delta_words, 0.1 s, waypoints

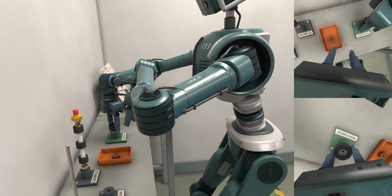R -174 382 951, 1 100 -1, 60 -1 -80, 48. L -85 305 812, -34 93 17, 43 0 90, 42. Base. Camera 441, -2 26 96, 100 8 0

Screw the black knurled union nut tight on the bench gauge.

R up 1 near 1 tipnear 1 cw 39 tipright 1 close 10 B500500500
